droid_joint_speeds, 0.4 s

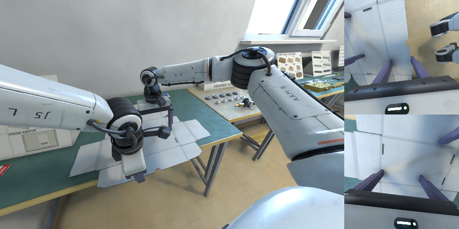R joints 113 31 -118 79 -67 79 -128, 542 -204 15, 1 0 -100, 20 98 0, 128. L joints 137 -9 -126 100 -54 47 -16, 402 -71 11, 22 -5 -97, -96 18 -23, 66. Torso joints 195. Base. Head -32 33. Camera 143 -46 385, 71 -44 -55, -53 -85 0

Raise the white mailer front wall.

[0.02, 0.03, 0.00, 0.07, -0.01, -0.01, 0.04, 0.00, -0.04, 0.01, 0.01, -0.10, 0.01, 0.07, -0.08, 0.48, 0.000, 0.000, 0.000, 0.000, 0.00, 0.00]
